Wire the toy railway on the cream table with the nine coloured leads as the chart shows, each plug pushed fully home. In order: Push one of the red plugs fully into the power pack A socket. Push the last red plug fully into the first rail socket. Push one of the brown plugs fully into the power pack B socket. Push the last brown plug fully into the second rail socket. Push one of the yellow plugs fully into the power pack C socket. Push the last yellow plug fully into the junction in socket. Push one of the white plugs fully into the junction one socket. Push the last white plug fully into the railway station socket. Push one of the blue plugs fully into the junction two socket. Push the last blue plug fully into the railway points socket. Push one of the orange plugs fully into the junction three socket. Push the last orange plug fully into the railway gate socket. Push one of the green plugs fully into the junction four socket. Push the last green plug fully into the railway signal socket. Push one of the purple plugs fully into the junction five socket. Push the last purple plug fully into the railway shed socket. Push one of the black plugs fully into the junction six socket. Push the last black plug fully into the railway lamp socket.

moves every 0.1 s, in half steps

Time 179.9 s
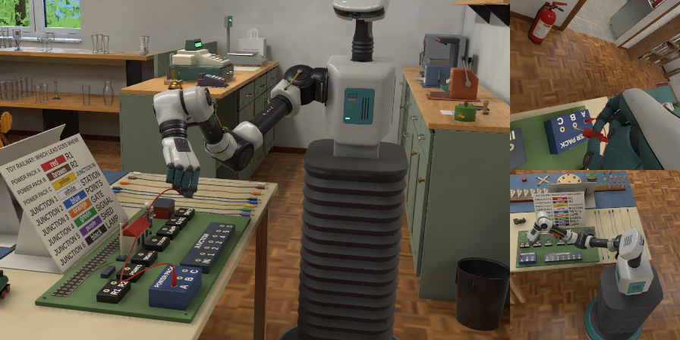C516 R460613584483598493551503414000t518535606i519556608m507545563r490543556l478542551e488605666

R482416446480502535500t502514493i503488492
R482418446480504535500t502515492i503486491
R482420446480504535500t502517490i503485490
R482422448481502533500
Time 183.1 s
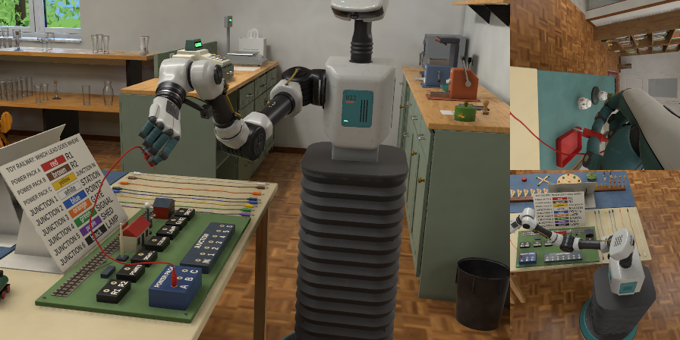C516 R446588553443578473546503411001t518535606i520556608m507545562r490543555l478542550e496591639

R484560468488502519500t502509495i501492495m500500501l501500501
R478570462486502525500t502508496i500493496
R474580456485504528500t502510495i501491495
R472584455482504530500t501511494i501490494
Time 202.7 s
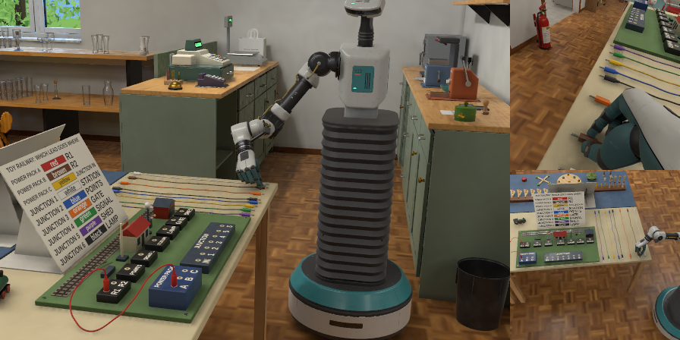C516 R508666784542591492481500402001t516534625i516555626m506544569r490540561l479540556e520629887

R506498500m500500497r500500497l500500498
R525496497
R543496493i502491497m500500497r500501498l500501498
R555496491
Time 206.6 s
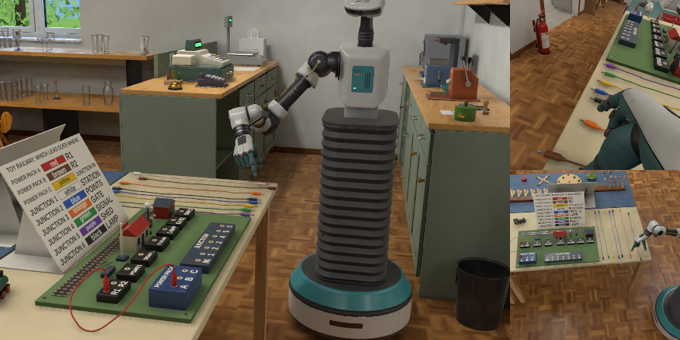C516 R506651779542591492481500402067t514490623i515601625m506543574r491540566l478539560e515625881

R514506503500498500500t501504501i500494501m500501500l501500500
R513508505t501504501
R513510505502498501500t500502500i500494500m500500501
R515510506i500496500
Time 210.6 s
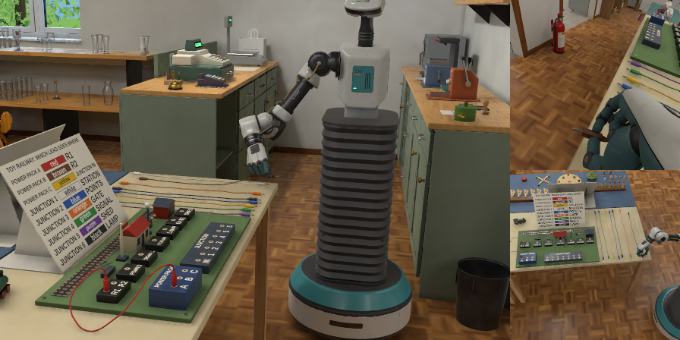C516 R517657783540591494493496400001t518535606i519556608m507545563r490543556l478542551e522631885

R469386509482476508500
R464386510479472509500t501510496i501491495
R462384509479470511500t501511494i501489493
R464386510479470511500t501513493i501487492
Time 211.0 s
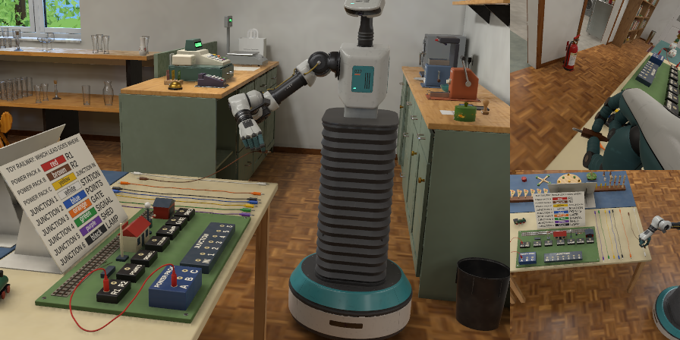C516 R509634784535593488513483402000t518535606i519556608m507545563r490543556l478541551e505615889

R464388510479472511500t502514492i502486491
R462386511479472511500t502516491i503485490
R463386512479470511500t502517490i503484489
R463386512479470511500t502515492i503485491
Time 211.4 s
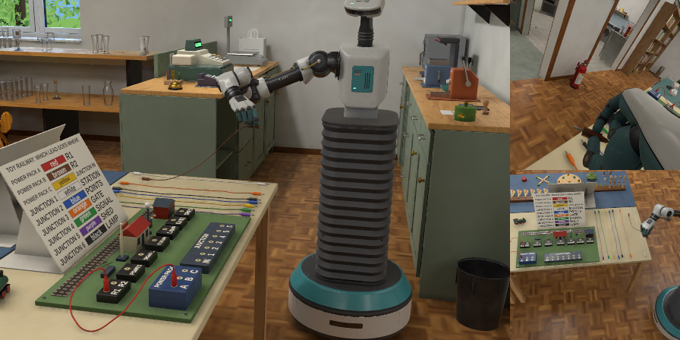C516 R501612786530593481535471411000t518535606i519556608m507545563r490543556l478541551e495597891

R464386510479470511500t501510495i502489494
R464388510480472512500t501508496i502491495m500501499
R466388510481474510500m500501500
R472390511484476509500t501510495i501490493
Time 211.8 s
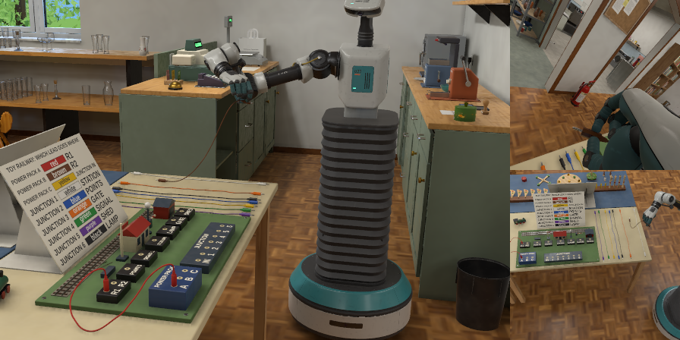C516 R494592787527593474551463423001t518535606i520556608m507545562r490543556l478541551e492589885

R480390512486480508500t501512494i501488492
R491396512492488505500t502514493i503487491
R501400513t501512494i502488492
R509412514t501510495i500490493
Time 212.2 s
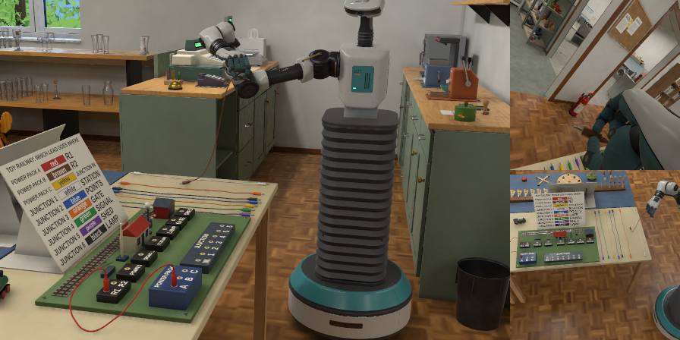C516 R491569789527592470560460431000t518535606i519555608m507546563r490543556l478541551e493584874

R515424517t501507496i502492495
R519434518
R521440517
R523450513
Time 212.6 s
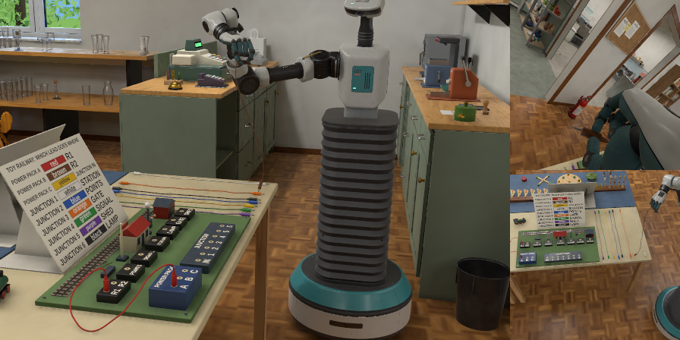C516 R494556792526592470560460430001t518535606i520555608m507546563r490543556l478541551e493579869

R527462508
R530472505
R530472505
R530472505
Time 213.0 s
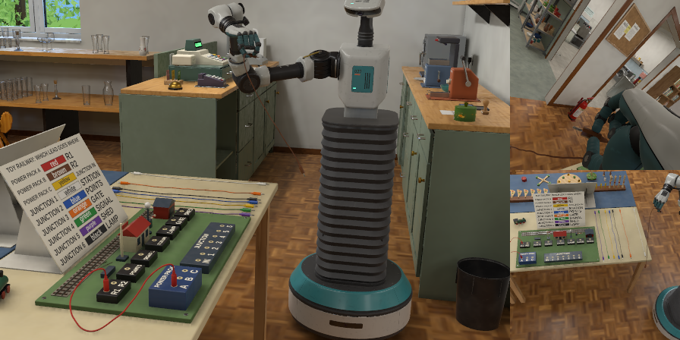C516 R500551793526592470560460430001t518535606i520555608m507546563r490543556l478541551e494578867

R531472503
R533474504
R533474504
R532474506
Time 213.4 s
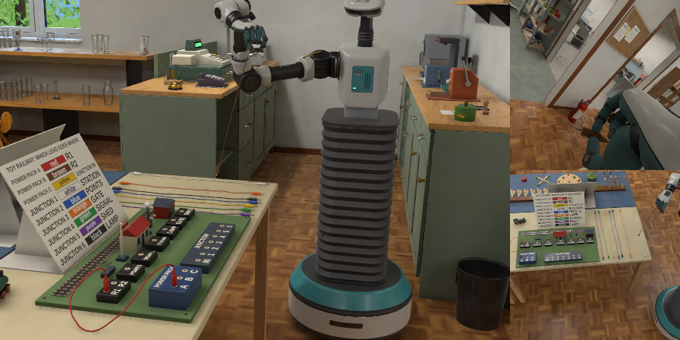C516 R506546794526592470560460430001t518535606i520555608m507546563r490543556l478541551e495577864

R530472505
R530474505
R531472503
R531474503
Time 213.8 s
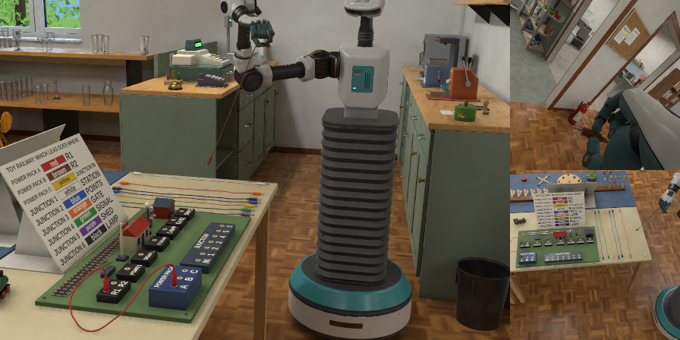C516 R511541794526592470560460430001t518535606i520555608m507546563r490543556l478541551e496576860

R531474503
R524480505
R514488503
R506494502
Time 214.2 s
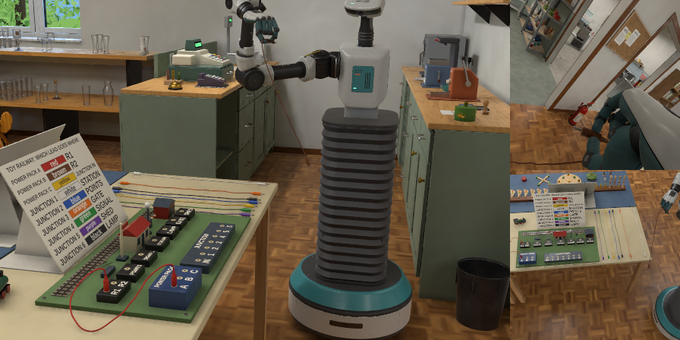C516 R515539795526592470560460430001t518535606i520555608m507546563r490543556l478541551e497574857

hold
hold
hold
hold
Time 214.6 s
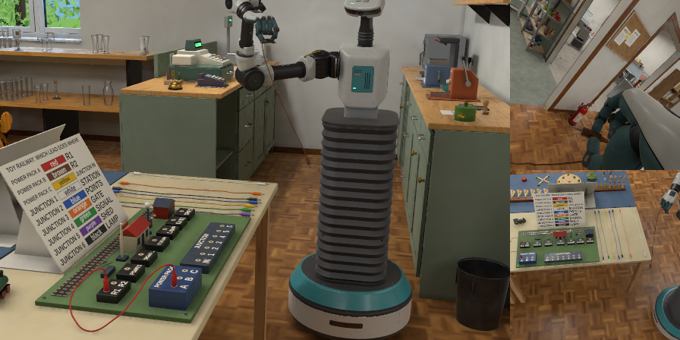C516 R515538795527592470560460430001t518535606i520555608m507546563r490543556l478541551e497574857

hold
hold
hold
hold
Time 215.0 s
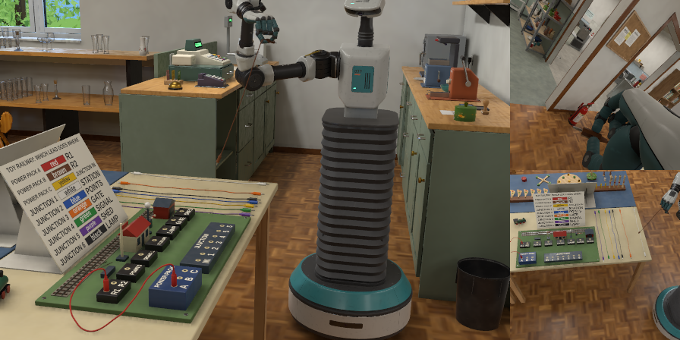C516 R515538795527592470560460430001t518535606i520555608m507546563r490543556l478541551e497574857

hold
Rt502507497
hold
hold
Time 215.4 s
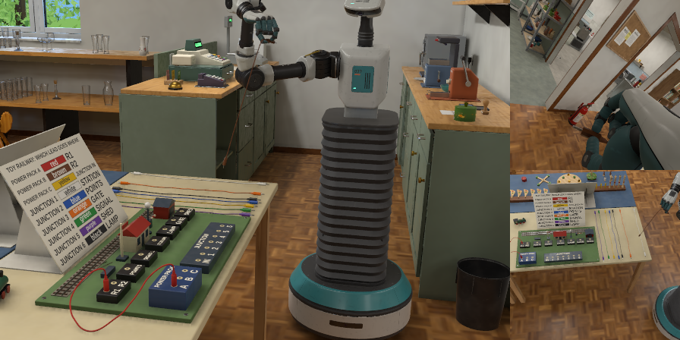C516 R515539795527592470560460430001t519535606i520555608m507546563r490543556l478541551e497574857

hold
hold
hold
hold
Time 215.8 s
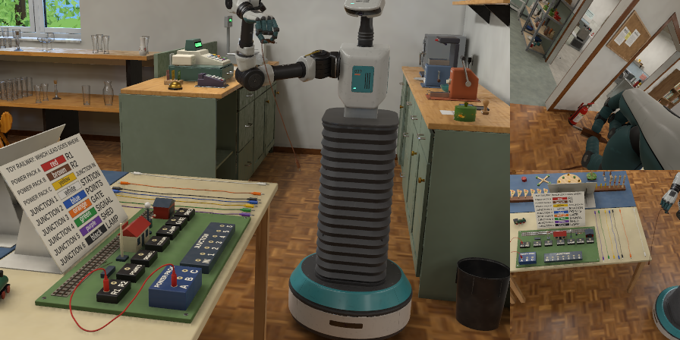C516 R515539795527592470560460430001t519535606i520555608m507546563r490543556l478541551e497574857

hold
hold
hold
hold
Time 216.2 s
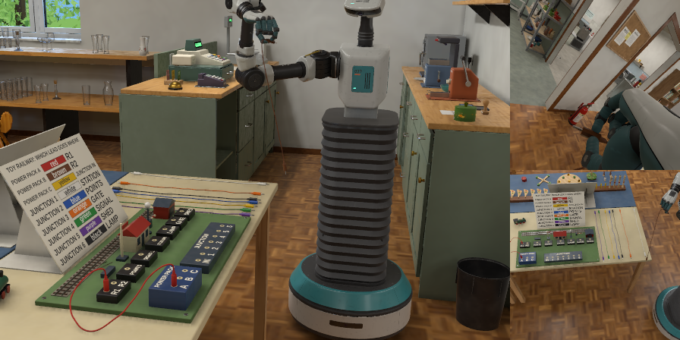C516 R515539795527592470560460430001t519535606i520555608m507546563r490543556l478541551e497574857

hold
hold
hold
hold
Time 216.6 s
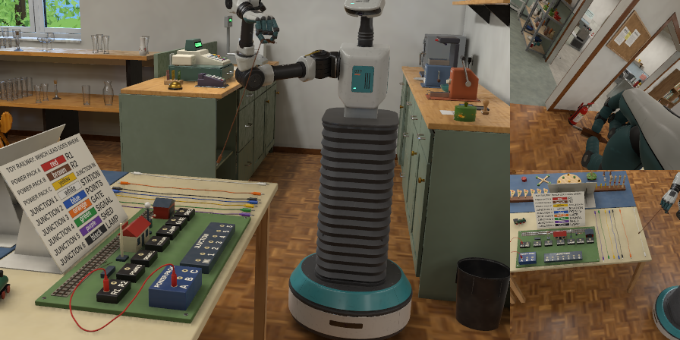C516 R515539795527592470560460430001t519535606i520555608m507546563r490543556l478541551e497574857

hold
hold
hold
hold
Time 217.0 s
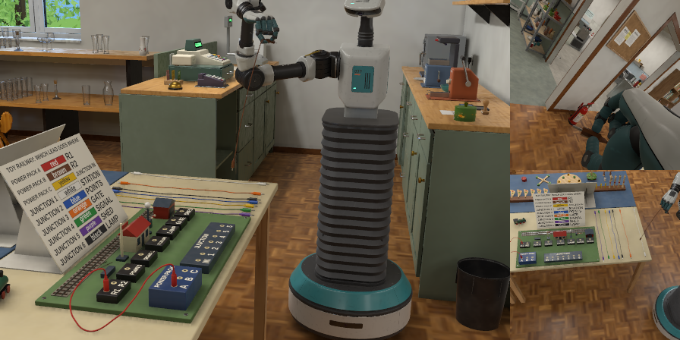C516 R515539795527592470560460430001t519535606i520555608m507546563r490543556l478541551e497574857

hold
hold
hold
hold
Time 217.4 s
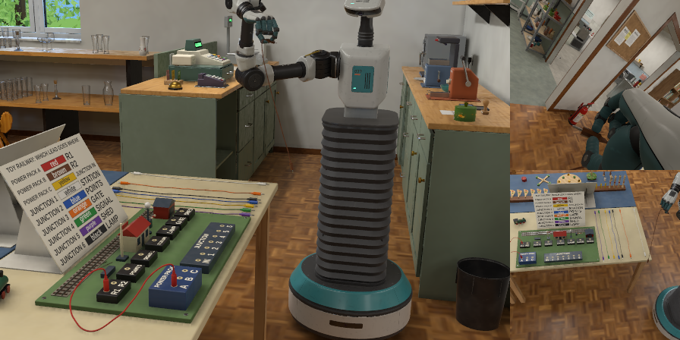C516 R515539795527592470560460430001t519535606i520555608m507546563r490543556l478541551e497574857

hold
hold
Ri501491494
hold
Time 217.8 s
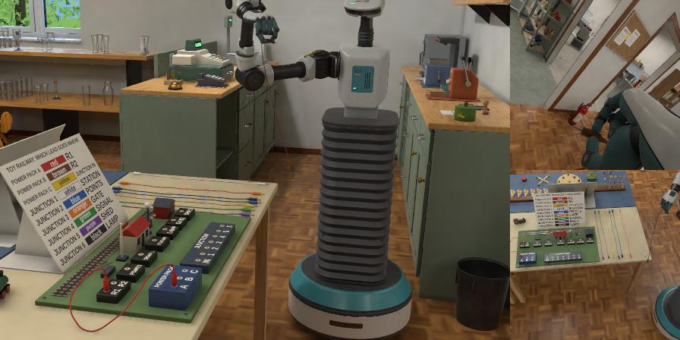C516 R515539795527592470560460430001t519535606i519555608m507546563r490543556l478541551e497574857

hold
hold
hold
hold
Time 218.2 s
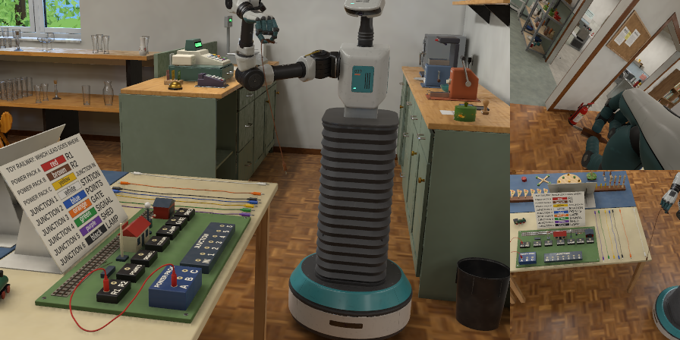C516 R515539795527592470560460430001t519535606i519555608m507546563r490543556l478541551e497574857

hold
hold
hold
hold
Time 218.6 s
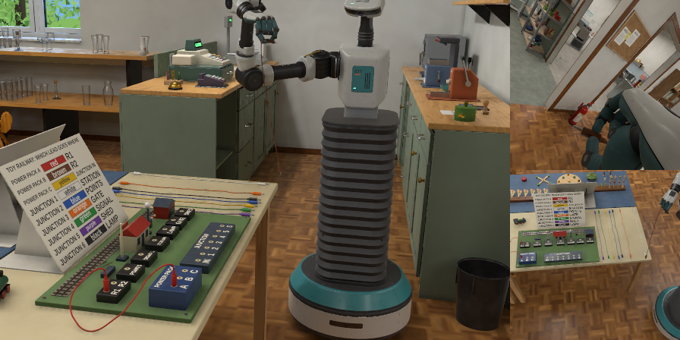C516 R515539795527592470560460430001t519535606i519555608m507546563r490543556l478541551e497574857

hold
hold
hold
hold
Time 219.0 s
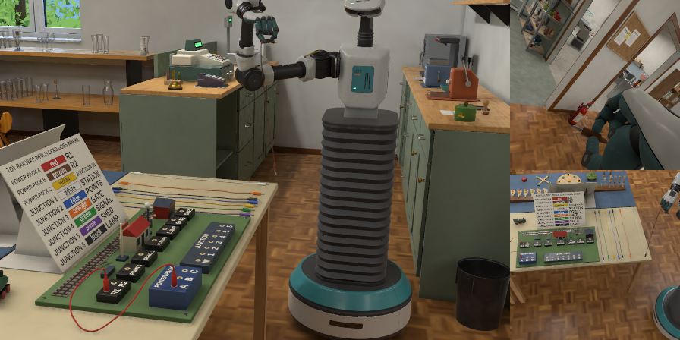C516 R515539795527592470560460430001t519535606i519555608m507546563r490543556l478541551e497574857

hold
Rt500507498
hold
hold
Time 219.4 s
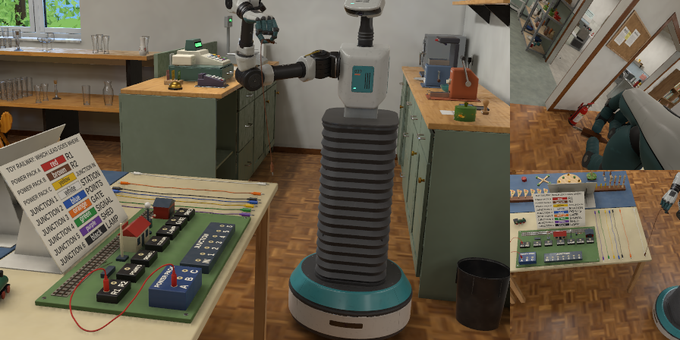C516 R515539795527592470560460430001t519534607i519555608m507546563r490543556l478541551e497574857

hold
hold
hold
hold
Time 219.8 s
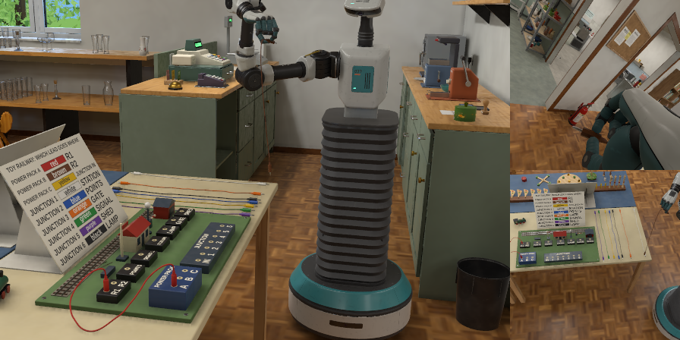C516 R515539795527592470560460430001t519534607i519555608m507546563r490543556l478541551e497574857

hold
hold
hold
hold
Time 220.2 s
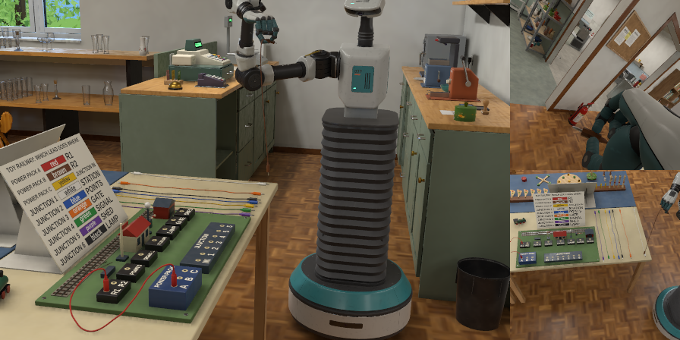C516 R515539795527592470560460430001t519534607i519555608m507546563r490543556l478541551e497574857

hold
hold
hold
hold
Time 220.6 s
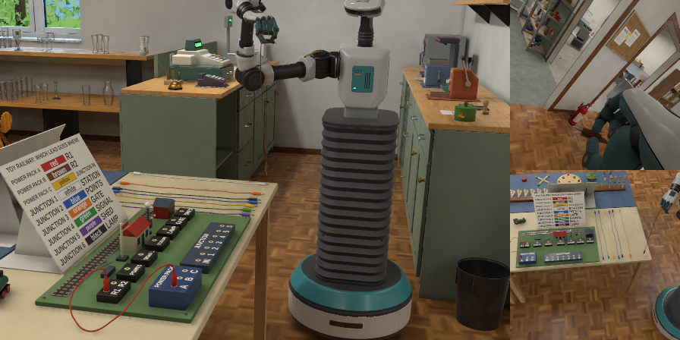C516 R515539795527592470560460430001t518534607i519555608m507546563r490543556l478541551e497574857

hold
hold
hold
hold
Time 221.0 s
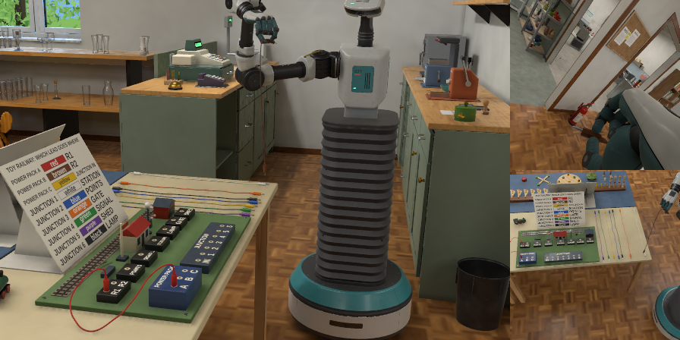C516 R515539795527592470560460430001t518534607i519555608m507546563r490543556l478541551e497574857

hold
hold
hold
hold
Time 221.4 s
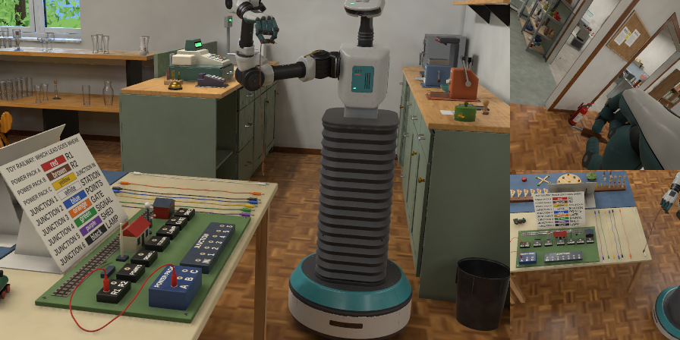C516 R515539795527592470560460430001t518534607i519555608m507546563r490543556l478541551e497574857

hold
hold
hold
hold
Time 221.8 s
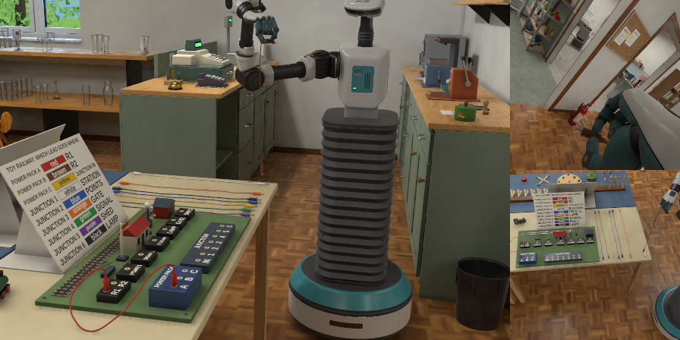C516 R515539795527592470560460430001t518534607i519555608m507546563r490543556l478541551e497574857

hold
hold
hold
hold
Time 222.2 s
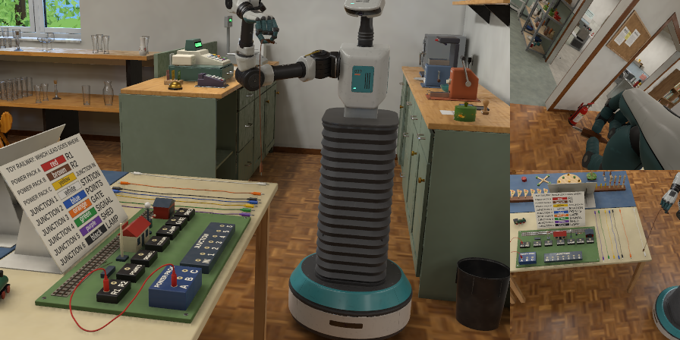C516 R515539795527592470560460430001t518534607i519555608m507546563r490543556l478541551e497574857

hold
hold
hold
hold
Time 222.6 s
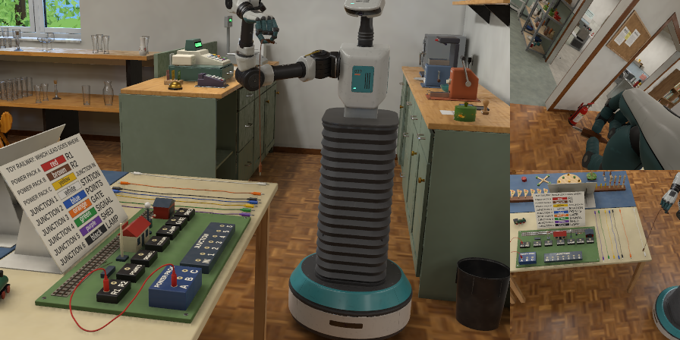C516 R515539795527592470560460430001t518534607i519555608m507546563r490543556l478541551e497574857

hold
hold
hold
hold
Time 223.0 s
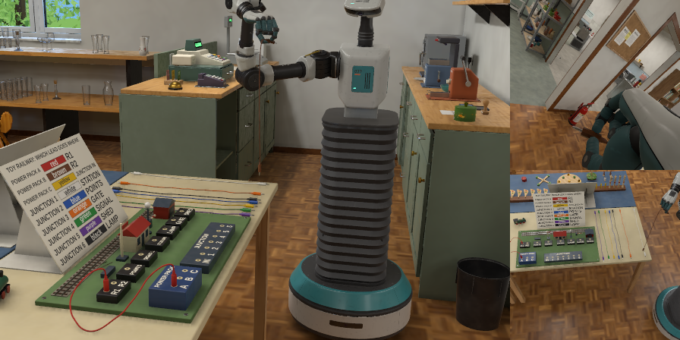C516 R515539795527592470560460430001t518534607i519555608m507546563r490543556l478541551e497574857

hold
hold
hold
hold
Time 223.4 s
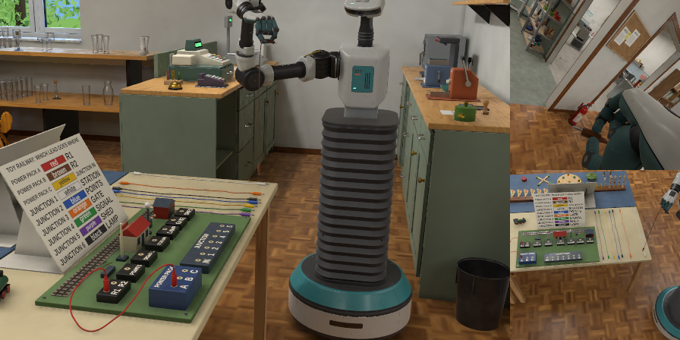C516 R515539795527592470560460430001t518534607i519555608m507546563r490543556l478541551e497574857

hold
hold
hold
hold
hold
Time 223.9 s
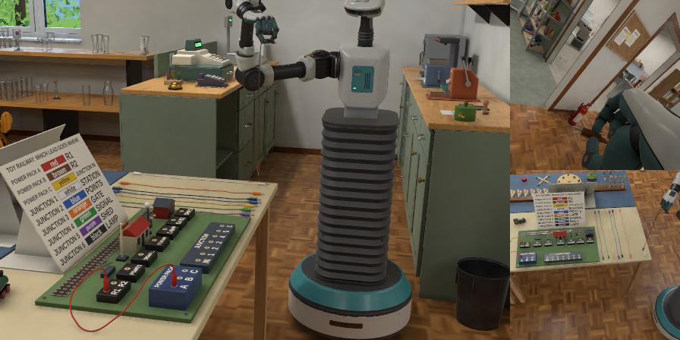C516 R515539795527592470560460430001t518534607i519555608m507546563r490543556l478541551e497574857

B501500500
B504500500
B507500500
B511500500
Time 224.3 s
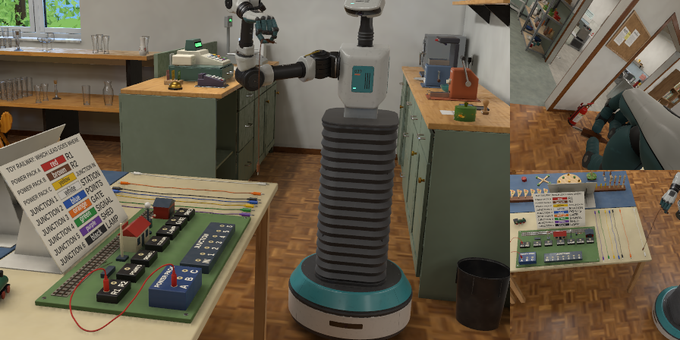C516 R514538793526592470560460430001t518534607i519555608m507546563r490543556l478541551e497574856

B515500500
B519500500
B522500500
B526500500
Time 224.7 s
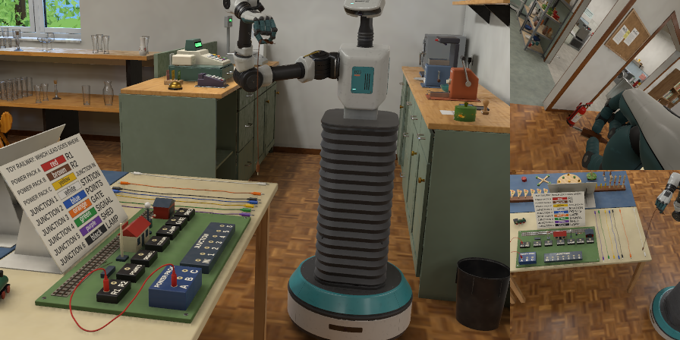C516 R513538785527592470560460430001t518534607i519555608m507546563r490543556l478541551e496574849

B529500500
B532500500
B535500500
B538500500
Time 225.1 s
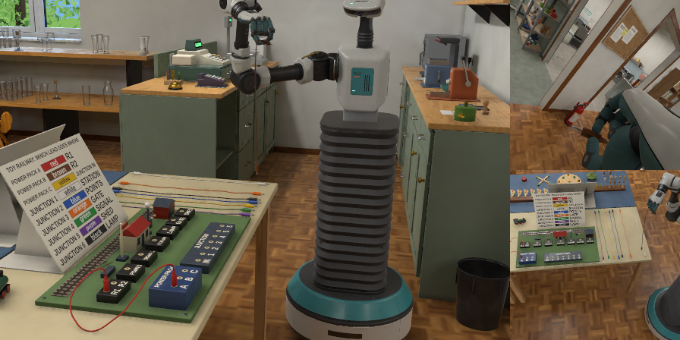C516 R510538772526592470560460430001t518534607i519555608m507546563r490543556l478541551e493574836

B541500501
B543500501
B545500500
B547500500
